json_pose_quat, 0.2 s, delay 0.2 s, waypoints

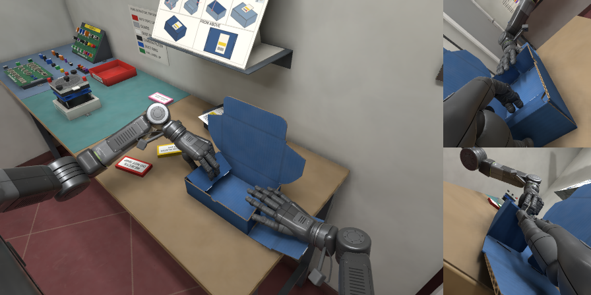R 531 -124 -7, 5 62 -78, 2 78 62, 29, tips 57 104 73, 26 143 98, 4 153 102, -18 145 98, -40 122 86. L 541 104 49, 12 -32 -94, 0 95 -32, 46, tips 15 -15 124, 23 -75 125, 6 -76 125, -10 -41 64, -21 -39 58. Base. Camera 121 -313 643, 59 49 -64, 62 -79 -3
{"right": {"position": [0.531, -0.124, -0.007], "rotation": [0.022, 0.019, 0.944, 0.330], "gripper": 0.029, "thumb": [0.057, 0.104, 0.073], "index": [0.026, 0.143, 0.098], "middle": [0.004, 0.153, 0.102], "ring": [-0.018, 0.145, 0.098], "little": [-0.040, 0.122, 0.086]}, "left": {"position": [0.541, 0.104, 0.049], "rotation": [0.058, -0.010, 0.985, -0.164], "gripper": 0.046, "thumb": [0.015, -0.015, 0.124], "index": [0.023, -0.075, 0.125], "middle": [0.006, -0.076, 0.125], "ring": [-0.010, -0.041, 0.064], "little": [-0.021, -0.039, 0.058]}, "base": [0.000, 0.000, 0.000]}

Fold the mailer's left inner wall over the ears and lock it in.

{"right": {"position": [0.531, -0.123, -0.017], "rotation": [0.017, 0.026, 0.948, 0.318], "gripper": 0.030, "thumb": [0.055, 0.104, 0.075], "index": [0.028, 0.144, 0.094], "ring": [-0.018, 0.145, 0.097], "little": [-0.041, 0.119, 0.090]}, "left": {"position": [0.542, 0.104, 0.048], "rotation": [0.057, -0.010, 0.985, -0.164], "gripper": 0.044, "thumb": [0.015, -0.016, 0.124], "ring": [-0.010, -0.041, 0.065], "little": [-0.021, -0.039, 0.057]}}
